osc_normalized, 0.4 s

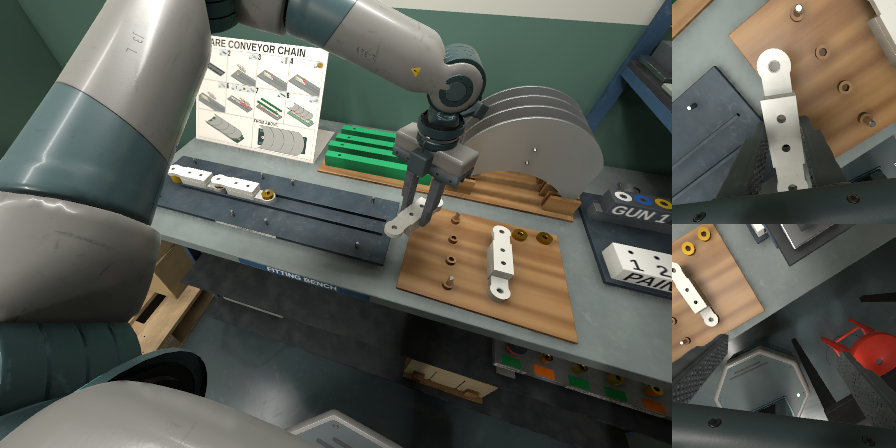R 420 -282 312, 7 -10 -99, -54 -84 4, 128. L 560 64 100, 1 0 -100, -38 -92 0, 36. Base. Head 26 48. Camera 127 33 512, 61 29 -74, 43 -90 0

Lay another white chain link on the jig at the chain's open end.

[0.000, 0.000, 0.000, 0.000, 0.000, 0.000, -1.00, -0.052, 0.748, 0.009, -0.002, -0.001, -0.707, 1.00, 0.000, 0.000, 0.000, 0.000, 0.000]
